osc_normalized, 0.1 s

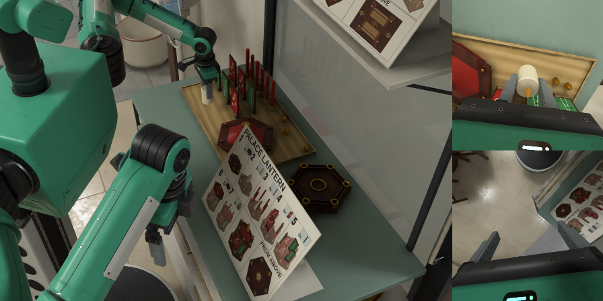R 455 -208 1308, 0 0 -100, 0 100 0, 110. L 203 640 947, 0 1 -100, -64 77 1, 38. Base. Camera 733 -708 2064, -23 68 -70, 95 31 -2

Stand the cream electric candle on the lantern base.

[0.003, 0.000, -0.001, 0.000, 0.000, 0.000, -1.00, 0.121, -0.061, 0.048, 0.000, 0.000, 0.000, 0.48, 0.000, 0.000, 0.000]
